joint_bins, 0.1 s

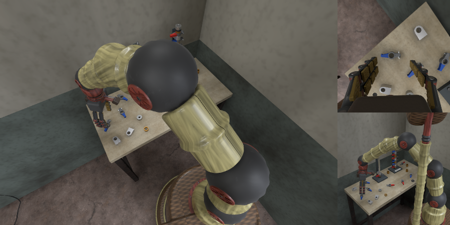R joints -37 13 28 88 5 45 -36, 508 376 806, 4 10 -99, 94 -35 1, 84. Torso joints 25. Base. Camera 42 179 1501, 51 -13 -85, -25 -97 0

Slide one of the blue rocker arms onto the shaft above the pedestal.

127 129 130 128 128 124 128 163 128 128 128 128
